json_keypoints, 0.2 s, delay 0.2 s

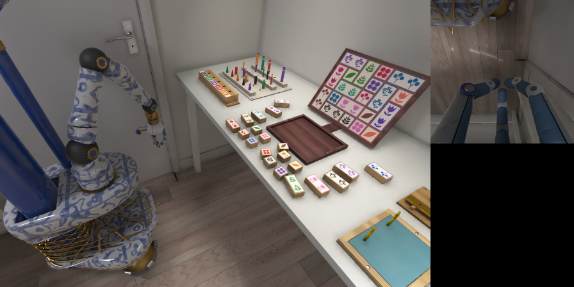R 368 210 492, 0 0 -100, 49 87 0, 10, tips 0 -13 147, 11 6 147, -11 7 147. Base. Camera 273 -794 1312, 31 69 -65, 91 -42 -2
{"arm": {"points": [367.6, 209.5, 612.3, 360.7, 196.5, 492.3, 375.5, 222.8, 492.4], "thumb": [0.0, -12.9, 146.8], "index": [11.4, 6.3, 147.0], "middle": [-11.3, 6.8, 146.5]}, "base": [0.0, 0.0, 0.000]}

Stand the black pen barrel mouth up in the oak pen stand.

{"arm": {"points": [367.7, 209.6, 597.1, 360.8, 196.6, 477.0, 375.6, 222.9, 477.1], "thumb": [0.0, -13.1, 146.9], "index": [11.4, 6.2, 147.0], "middle": [-11.6, 7.0, 146.7]}}
